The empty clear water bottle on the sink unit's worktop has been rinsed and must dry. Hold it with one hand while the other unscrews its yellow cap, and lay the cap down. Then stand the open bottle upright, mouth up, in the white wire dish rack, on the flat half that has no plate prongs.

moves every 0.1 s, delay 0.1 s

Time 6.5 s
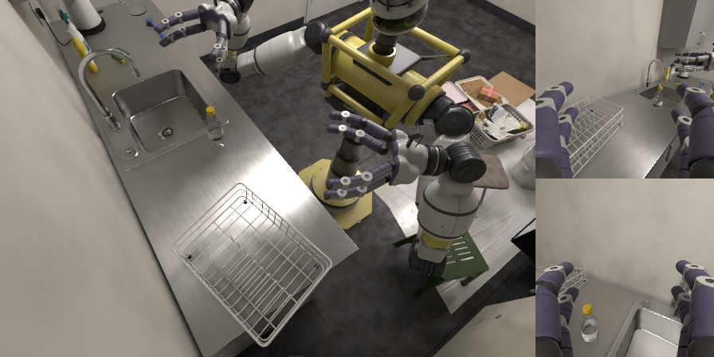C559 R434661485448507415415492552202t529383735i529616735m471616735r471384735e452766588 L550667372401507515515500599202t529617735i529383734m471383734r471617734e652772328

hold
R500498500 L500498500e509495496
R500492500e500491505 L500492500e525485491
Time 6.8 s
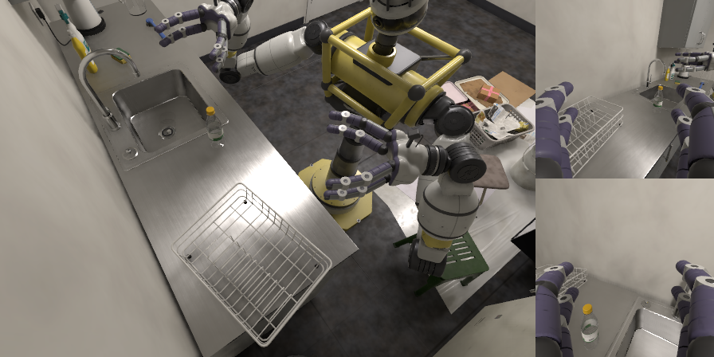C559 R434661485448507415415492552202t529383735i529616735m471616735r471384735e452766588 L550666372401507515515500599202t529617735i529383734m471383734r471617734e654772327

R501485500e500483509 L501485500e535473488
R501478501e500475509 L502478500e536465488
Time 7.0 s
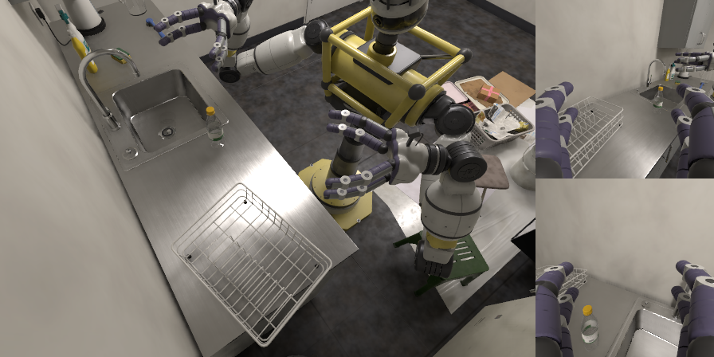C559 R434658485448507415415492552202t529383735i529616735m471616735r471384735e452762590 L550663372401507514514500599202t529617735i529383734m471383734r471617734e660766325

R500474501e498471507 L501474500e532461488
R499472500e497469506 L500472499e527462490
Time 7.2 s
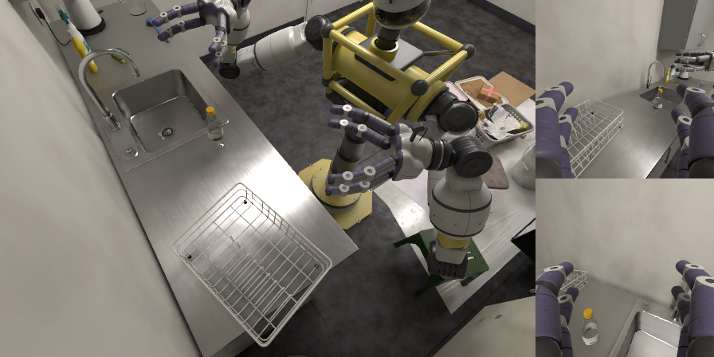C559 R434652485448507415415492552202t529383735i529616735m471616735r471384735e452756591 L550658372401507514514500599202t529617735i529383734m471383734r471617734e667758322

R500476500e499474505 L501476500e521468494
R500480500e501479505 L501480500e518474497
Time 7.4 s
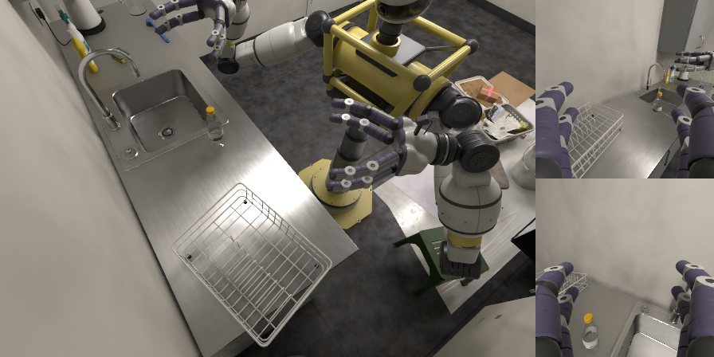C559 R434647485448507415415492552202t529383735i529616735m471616735r471384735e451750593 L550652372401507514514500599202t529617735i529383734m471383734r471617734e671750320

R500481499e502480504 L500481500e516476498
R500479500e501478504 L500479500e515474498
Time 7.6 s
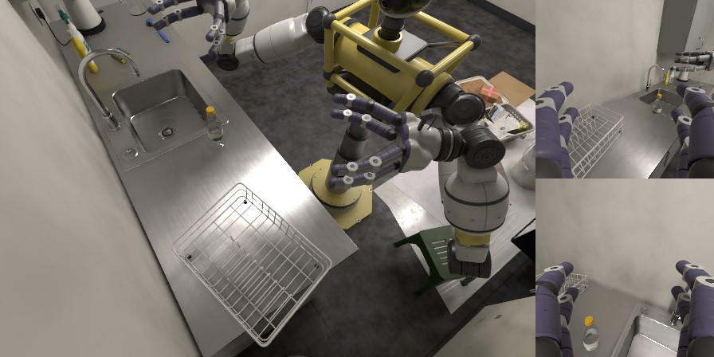C559 R434644485448507415415492552202t529383735i529616735m471616735r471384735e451748593 L550649372401507514514500599202t529617735i529383734m471383734r471617734e673747320

R500479500e501478504 L500478500e515472497
R500478500e500477505 L500477500e516470497
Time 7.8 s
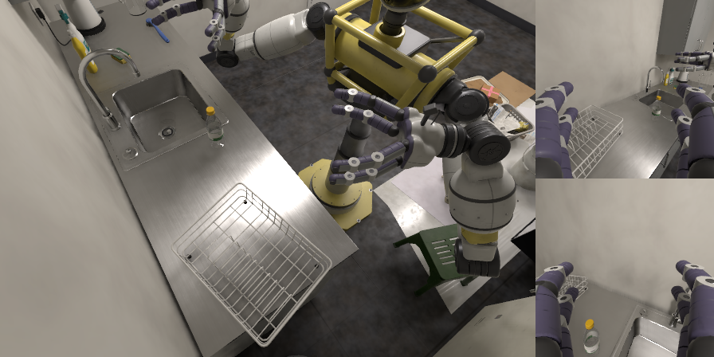C559 R434638485448507415415492552202t529383735i529616735m471616735r471384735e452741594 L550643372401507514514500599202t529617735i529383734m471383734r471617734e678738319

R500478500e500477505 L500479500e517470497
R500480500e501479506 L501481500e518473498
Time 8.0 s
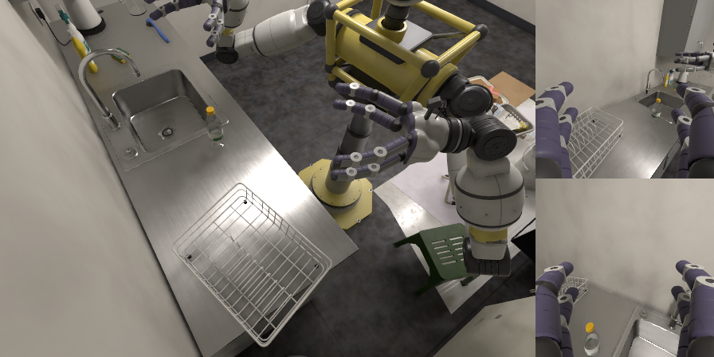C559 R434633485448507415415492552202t529383735i529616735m471616735r471384735e452736595 L550639372401507515515500599202t529617735i529383734m471383734r471617734e681731318

R500485500e504484507 L501485499e520477500
R500492500e504492507 Le519484501
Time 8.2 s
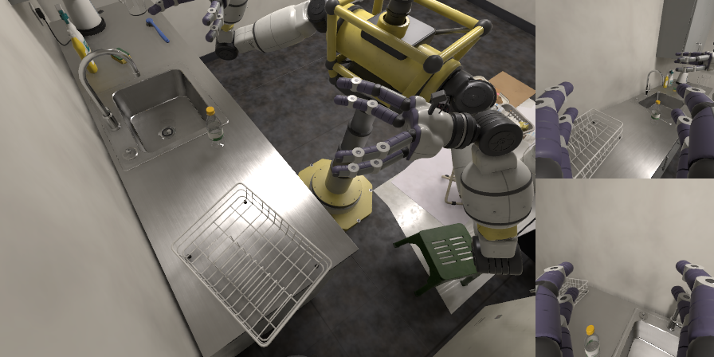C559 R434630485448507415415492552202t529383735i529616735m471616735r471384735e452732597 L550635372401507514514500599202t529617735i529383734m471383734r471617734e685726317

L500498500
hold
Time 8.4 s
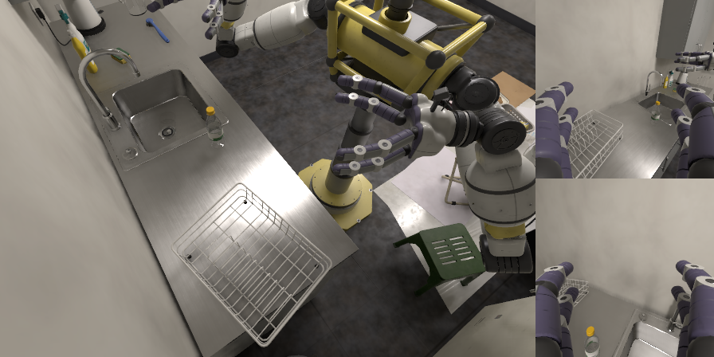C559 R434629485448507415415492552202t529383735i529616735m471616735r471384735e453731598 L550635372401507514515500599202t529617735i529383734m471383734r471617734e688724318

hold
hold
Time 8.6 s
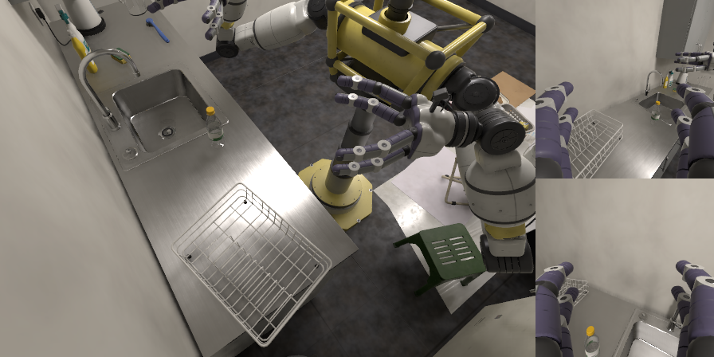C559 R433630485448507415415492552202t529383735i529616735m471616735r471384735e453731598 L550635372401507515515500599202t529617735i529383734m471383734r471617734e688724318

R500501500501498499500t500502500i500498500m500498500r500502500 L497500499t500498500i500503500m500503500r500497500
R498504498503495498500t500512500i500488500m500488500r500512500 L490501498500500499500t500488500i500512500m500512500r500488500
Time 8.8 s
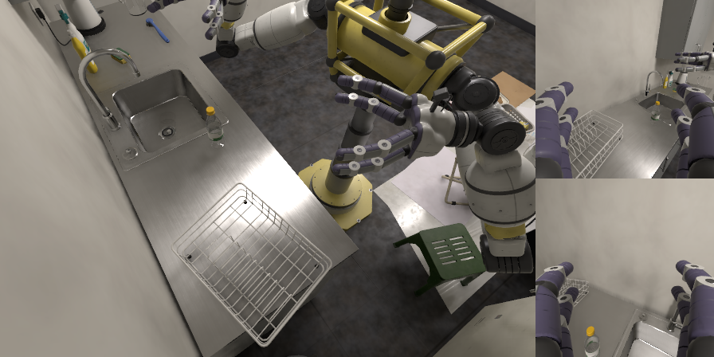C559 R434630485449508414414492551202t529384735i529616735m471616735r471384735e453731598 L550635372401507515515500599202t529616735i529384735m471384735r471616735e687724318

R496507497506490497500 L481503499t500488500i500512500m500512500r500488500
R495509496509486496500t500510499i500489499m500489499r500511499 L474506503499501498500t500490500i500511500m500511500r500489500
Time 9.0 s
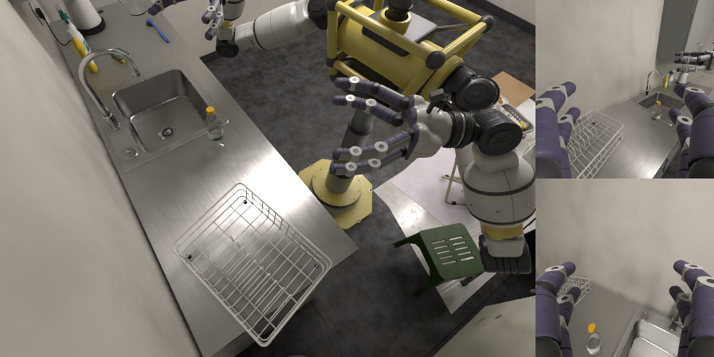C559 R433631484454512412411492545186t529394735i529606735m471606735r471394735e452730599 L546635371401508515515500599187t529606735i529394735m471394735r471606735e684724317

R494512494513481495500t500506499i500490499m500490499r500510499 L466512510499502497500t500494500i500511500m500511500r500489500
R493515492516477495500t500505500i500489500m500489500r500511500 L461516516500501497500t500495500i500511500m500511500r500489500
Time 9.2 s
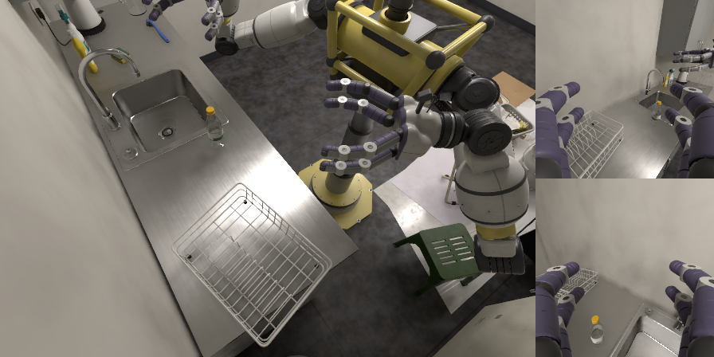C559 R433634483467522408406491532176t529398734i529600734m471600734r471400734e451727600 L539638373402510516516501599176t529602735i529400735m471400735r471600735e678723317

R492516490518476495500t500506500i500488500m500488500r500512500e485467489 L459521524500501496500t500494500i500511500m500511500r500489500
R492517488519477496500t500508500i500487500m500487500r500513500 L461524529499502496500t500493500i500511500m500511500r500489500
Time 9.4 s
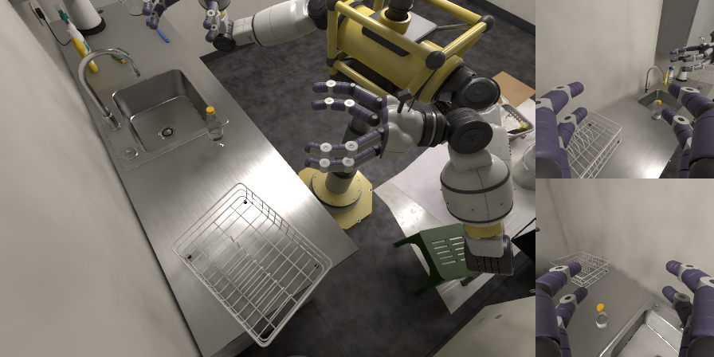C559 R432639481485534407401491513165t529402734i529593735m471592735r471407735e448721598 L530642378402513517517500599165t529598735i529407735m471407735r471593735e669723317

R494517485520479498500t500508500i500488500m500488500r500512500e483456482 L464525532499502496500t500492500i500511500m500511500r500489500
R496517484520482500500t500508500i500488500m500488500r500512500e485449492 L467526533499502496500t500492500i500511500m500511500r500489500
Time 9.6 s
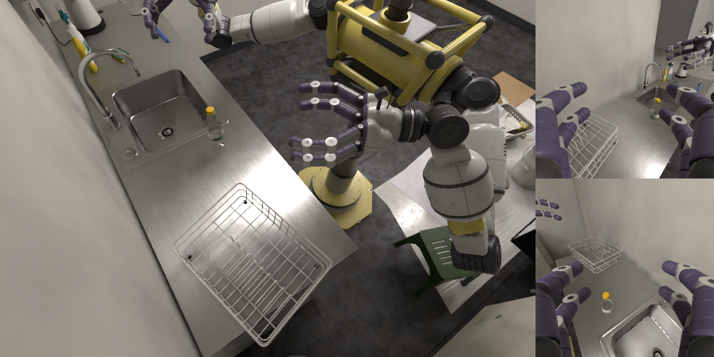C559 R432643478501548412400493495151t529408734i529584734m471584734r471416734e445712594 L522648384403516518518500598153t529593735i529414735m471414735r471585735e661724319

R498516485520485502500t500509500i500487500m500487500r500513500e487443498 L469527537499502496500t500492500i500511500m500511500r500489500
R498517485520489503500t500509500i500488500m500488500r500512500e490450494 L469528537499502496500t500491500i500512500m500512500r500489500
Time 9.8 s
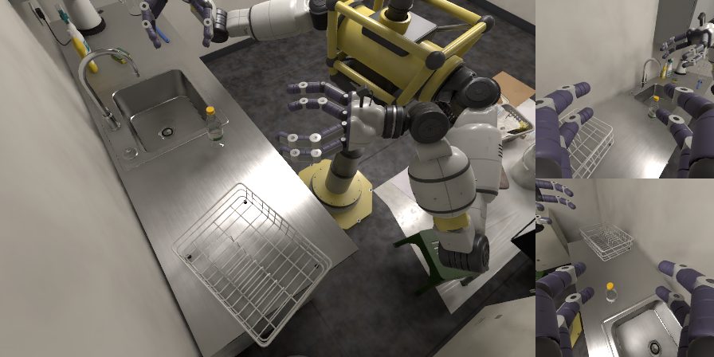C559 R432646475510557419402494484142t529411734i529579734m471579734r471421734e443707593 L517652390403518519519501598144t529589735i529419735m471419735r471580735e656725320

R501518484519493504500t500510500i500488500m500488500r500512500e492453488 L470529537499502496500t500491500i500512500m500512500r500488500
R504518483519496505500t500510500i500488500m500488500r500512500e494454489 L472529536500502496500t500490500i500512500m500512500r500488500
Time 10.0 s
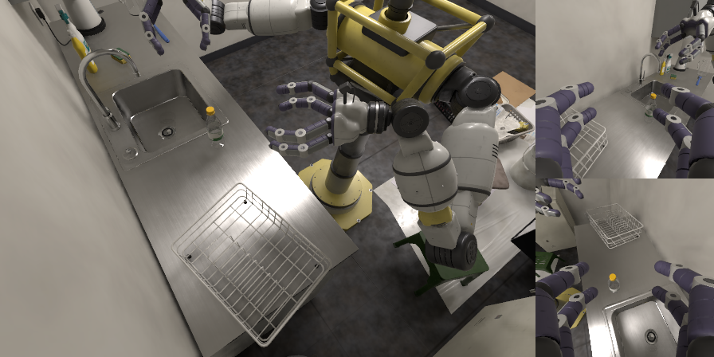C559 R432652472516571432404496472124t529419734i529569734m471569734r471431734e440690589 L509659400404522520520501598127t529581735i529429735m471429735r471572735e644727324

R506518485519500506500t500510500i500488500m500488500r500512500e496454492 L473529537500503496500t500490500i500511500m500511500r500488500e478508508
R508518484519503506500t500510500i500488500m500488500r500512500e498455492 L473530538499503496500t500490500i500505500m500505500r500495500e467511518
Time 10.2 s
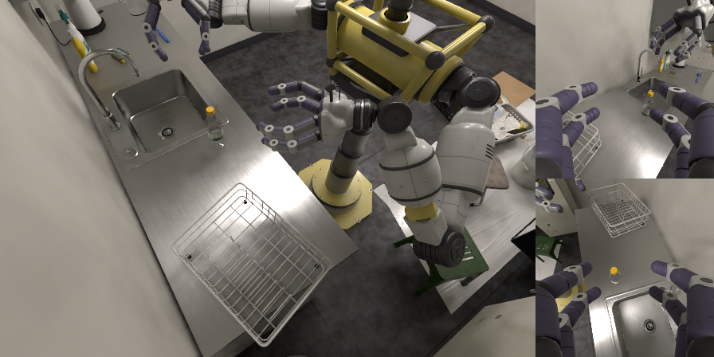C559 R433655470516579441405497470113t529425734i529563734m471563734r471437734e439686588 L505664406405524521522501598117t529577735i529434735m471434735r471566735e640728325

R510517484518507506500t500511500i500488500m500488500r500512500e500456491 L474529536499502496500t500491500i500504500m500504500r500496500
R512521486519510506500t500512500i500488500m500488500r500512500e501459487 L473535538500502495500t500489500
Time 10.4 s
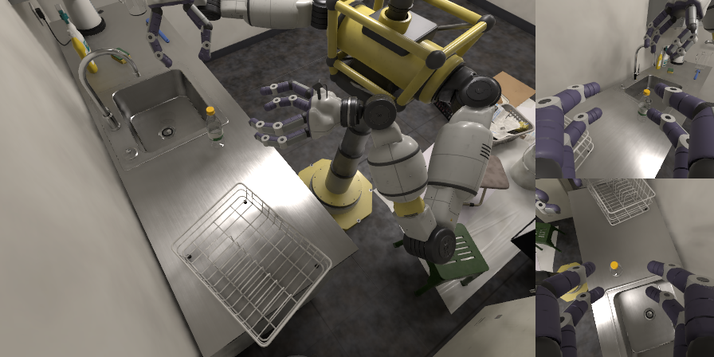C559 R434659467512587452404498471100t529431734i529556734m471556734r471444734e438675586 L499670414406527522523501597107t529570735i529438735m471438735r471562735e634729329

R514520485518514505500t500512500i500488500m500488500r500512500e503457485 L473532535500502496500t500498499i500507499m500507499r500493499
R516520485518516504500t500512500i500488500m500488500r500512500e505456481 L476533534499502496500t500488499i500522497m500522497r500478497
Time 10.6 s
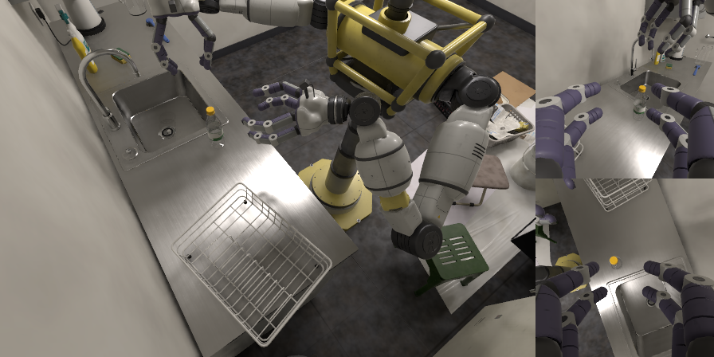C559 R437665464504595468402498481080t529441734i529547734m471547735r471453734e439662580 L492679423408530523525500597097t529563735i529441735m471441735r471559735e624734336

R517521486519519502500t500512500i500488500m500488500r500512500e508452478 L476535533499502496500t500495499i500506499m500506499r500494499
R517521486519521500500t500512500i500490500m500490500r500510500e510451475 L474536532499502497500t500498500i500493501m500493501r500507501
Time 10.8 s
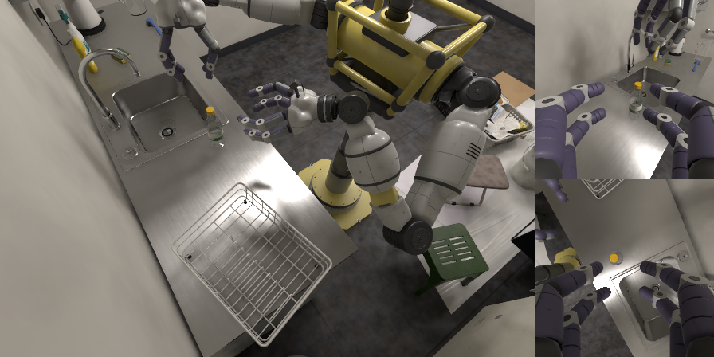C559 R439669462500598478400498491069t529447734i529541734m471541734r471459734e440657578 L488685429408533524525501597082t529559734i529452733m471452733r471548733e621735338

R518521488518522499500t500512500i500495500m500495500r500505500e513451474 L476537529500502498500
R517520490517523498500t500512500i500496500m500496500r500503500e515454474 L478537527
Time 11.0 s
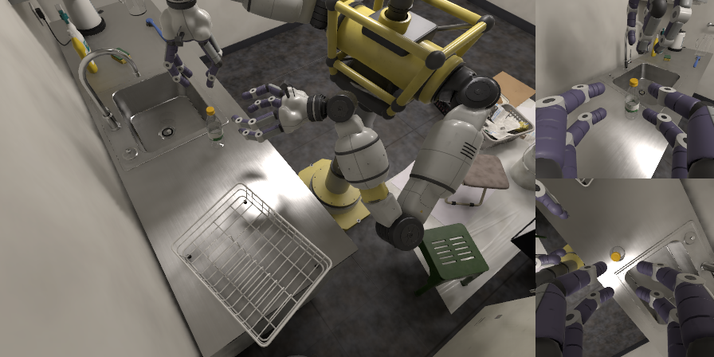C559 R443673460499600493400499507055t529455734i529535734m471535734r471465734e442646572 L483693435410535525527501596089t529559734i529445734m471445734r471555734e617738343

R514518492515522497500t500502500i500499500m500499500r500501500e516459476 L480535522500501499500
R512516495512519496500t500506498i500487497m500487497r500513497e514468481 L483531516
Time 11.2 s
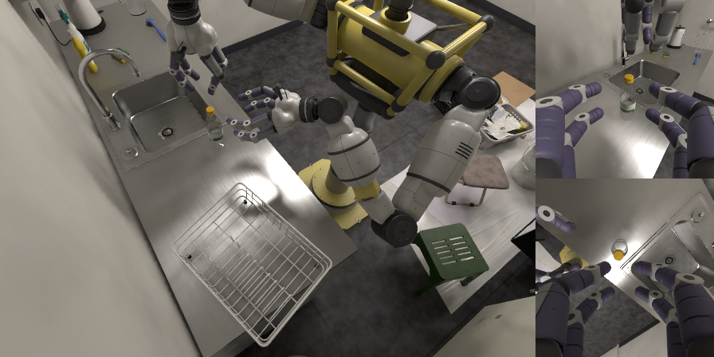C559 R447678458501600509404499527045t529462734i529533734m471533734r471466734e446632562 L477702441410535525527501596094t529560734i529441735m471441735r471559735e614744349

R510513498509515496500t500505500i500499500m500499500r500501500e512475487 L487526512
R508509499506512497500t500504501e509482492 L491521507
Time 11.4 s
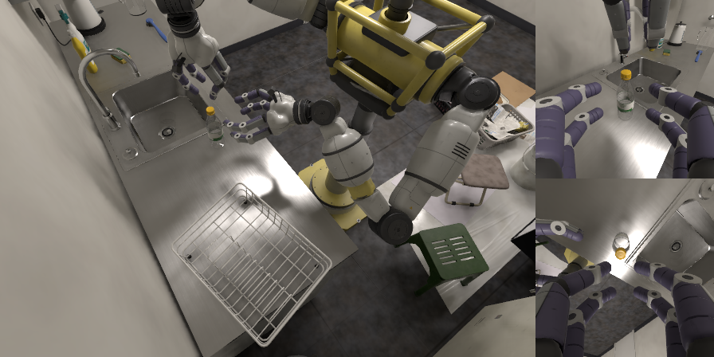C559 R450682458506598517408499539036t529465733i529527733m471527733r471473733e449627558 L474708444410536525527501596094t529560734i529440735m471440735r471559735e613747352

R505505500503508498500t500502501e507486496 L494514503
R502503500501504498500e504490500 L496509501
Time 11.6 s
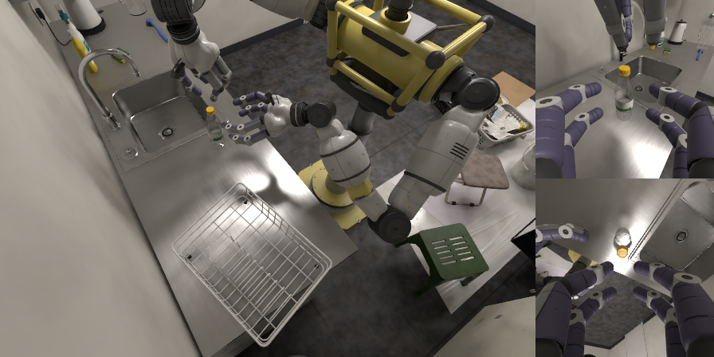C559 R451683458509598520411499545039t529466735i529531734m471531734r471468734e451624557 L473711445410536525527501596094t529560734i529440735m471440735r471559735e614749353

R501502501500502499500
Ri500501500m500501500
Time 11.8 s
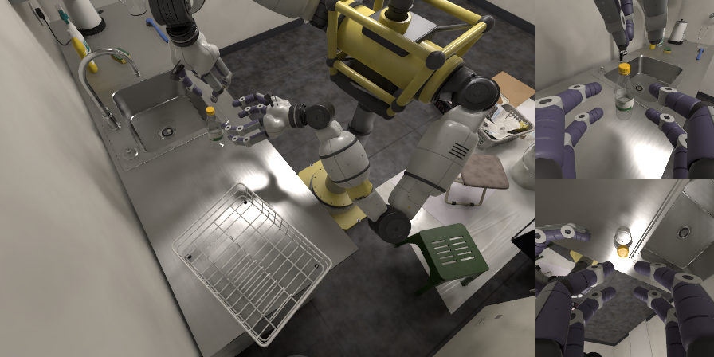C559 R451683458511597520412500547039t529467734i529532734m471532734r471468734e451622557 L472712445410535526528501596094t529560734i529440735m471440735r471559735e614750354

hold
hold
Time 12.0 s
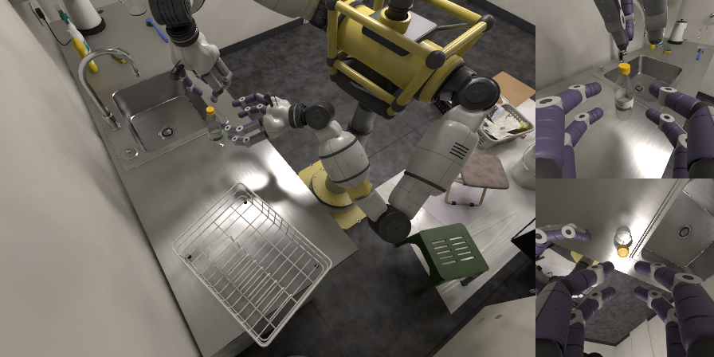C559 R452683458510597520412500547040t529467734i529532734m471532734r471468734e451622557 L472712445410536526528500596094t529560734i529440735m471440735r471559735e614750354

R501502499e502497500 L488505503t500495500i500505500m500505500r500495500
R501505499e503494501 L475511506
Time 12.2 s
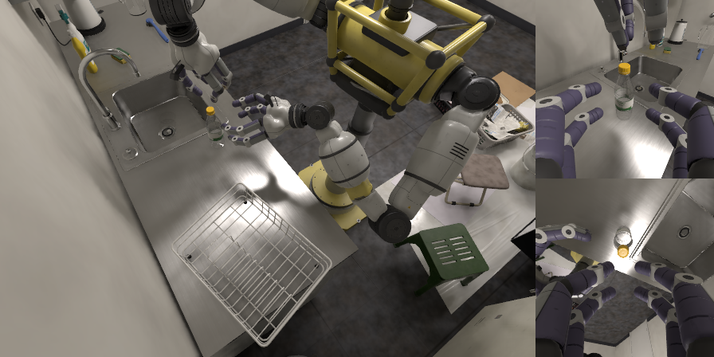C559 R452684458510597520412500547040t529467734i529533734m471533734r471468734e451622557 L471712446410536526528500596093t529559734i529441735m471441735r471559735e613750354

R501509500e503493502 L466515509t500495500i500505500m500505500r500495500
R501512500e502495503 L466514509t500495500i500505500m500505500r500495500
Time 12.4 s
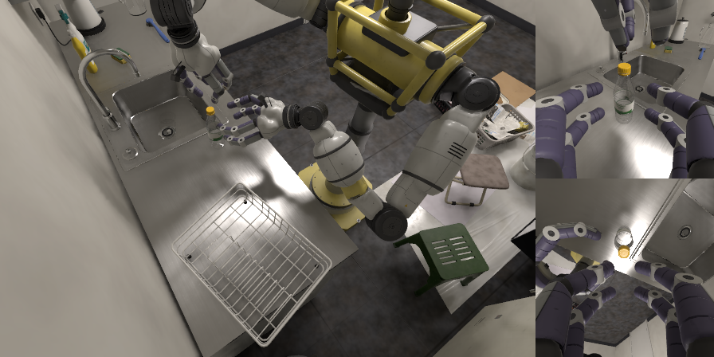C559 R452685458510597520412500547040t529467734i529533734m471533734r471468734e452620558 L464716447410536526528500596085t529555734i529445735m471445735r471555735e610750357

R502512500e500499502 L470513509t500495500i500505500m500505500r500495500
R501510500 L476510507t500495500i500505500m500505500r500495500
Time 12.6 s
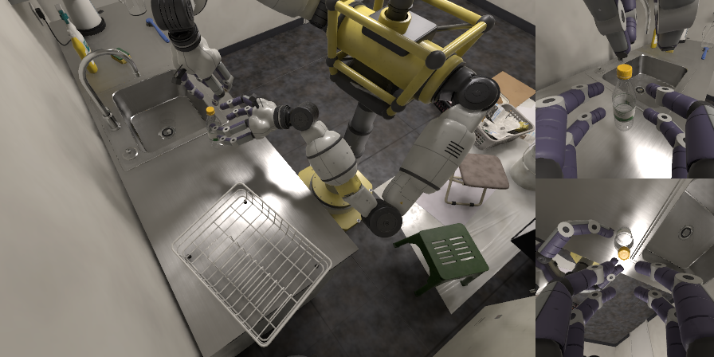C559 R452688458510597520412500547040t529467734i529533734m471533734r471468734e452620558 L457719450410536526528500596079t529552734i529448735m471448735r471552735e607750361

R500507500 L483506505t500495500i500505500m500505500r500495500
R500504500 L490504503t500495500i500505500m500505500r500495500
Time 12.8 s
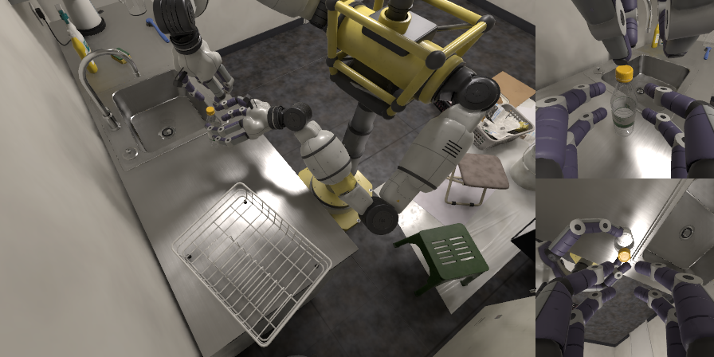C559 R452690458510597520412500547040t529467734i529533734m471533734r471468734e452620558 L454720451410536526528500596075t529550734i529450735m471450735r471550735e605750362

R500502500 L496502501t500495500i500505500m500505500r500495500
Lt500495500i500505500m500505500r500495500
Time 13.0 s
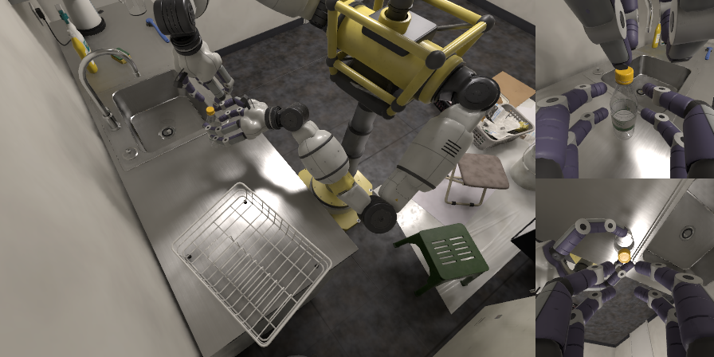C559 R452690458510597520412500547040t529467734i529533734m471533734r471468734e452621558 L452721451410536526528500596067t529546734i529453735m471453735r471546735e604750363

Lt500495500i500505500m500505500r500495500
Lt500496500i500505500m500505500r500495500
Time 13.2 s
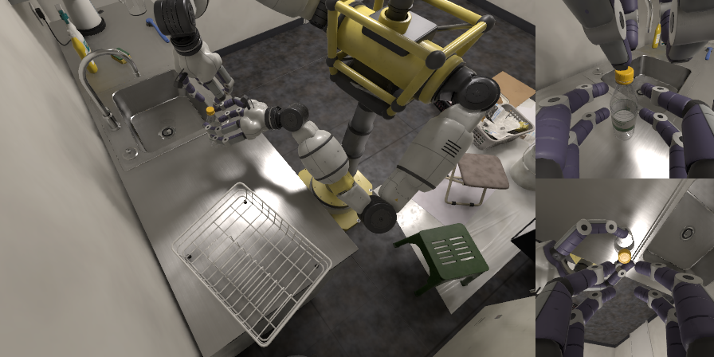C559 R452690458510597520412500547040t529467734i529533734m471533734r471468734e452621558 L452721451410536526528500596060t529542734i529457735m471457735r471543735e604751363

Lt500496500i500505500m500505500r500495500
Lt500496500i500505500m500505500r500495500
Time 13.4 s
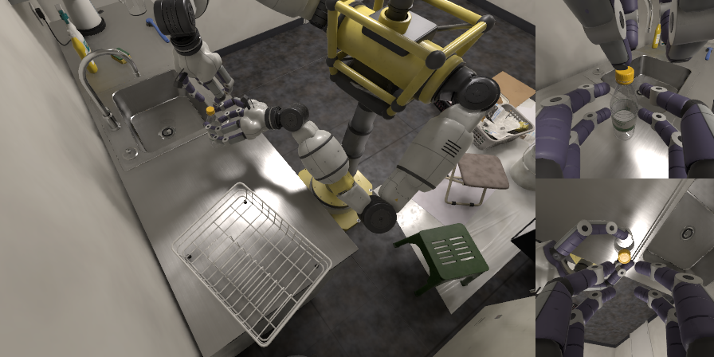C559 R452690458510597520412500547040t529467734i529533734m471533734r471468734e452621558 L452721451410536526528500596055t529540734i529460735m471459735r471541735e604751363

Lt500496500i500505500m500501500r500499500
Lt500496501i500505500
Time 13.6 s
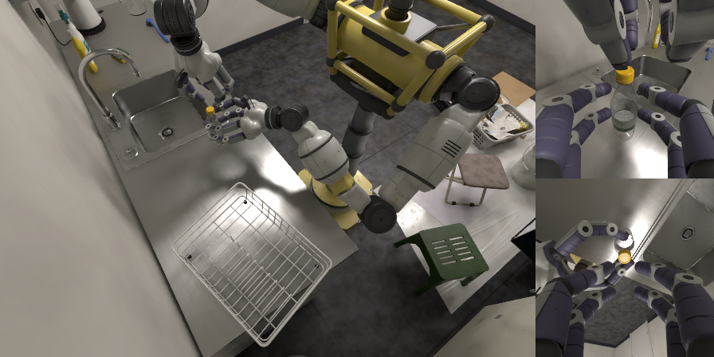C559 R452690458510597520412500547040t529467734i529533734m471533734r471468734e452621558 L452721451410536526528500596050t529538734i529462735m471460735r471540735e604751363

Lt500496500i500505500
Lt500495500i500505500
